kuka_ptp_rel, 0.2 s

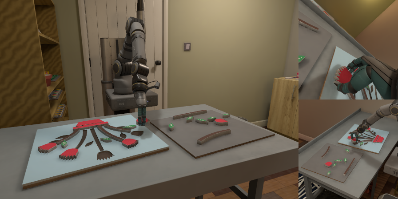R joints -24 27 -27 114 -15 7 38, 531 -25 66, -1 0 -100, 94 -35 -1, 41, tips 13 13 105, 18 67 106, 3 66 105. Torso joints 523. Base. Camera 1211 -233 329, -92 32 -24, 33 94 -2

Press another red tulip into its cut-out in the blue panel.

PTP_REL {A1 -5.11, A2 4.09, A3 -5.62, A4 -1.62, A5 2.60, A6 2.75, A7 6.60}
GRIP(39.0)
